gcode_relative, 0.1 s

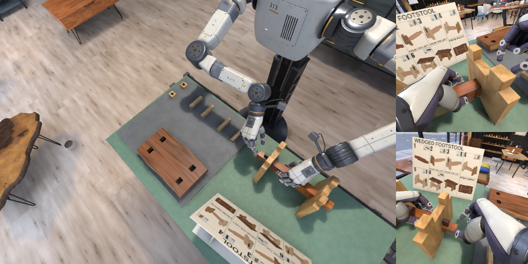R 475 215 148, -1 48 -88, 100 3 0, 17, tips 15 24 124, 15 69 125, 6 43 74, -10 41 66, -21 39 59. L 472 342 96, 0 -46 -89, -100 3 -1, 24, tips 15 -27 124, 21 -66 125, 4 -65 125, -12 -64 121, -28 -63 109. Base. Camera 838 333 946, -26 -39 -88, -71 70 -10

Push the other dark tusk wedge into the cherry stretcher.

T1 G91 G1 X-0.1 Y5.7 Z0.8 A0.0 B0.0 C0.0 S16.6
T2 G91 G1 X0.0 Y0.0 Z0.0 A0.0 B0.0 C0.0 S8.8
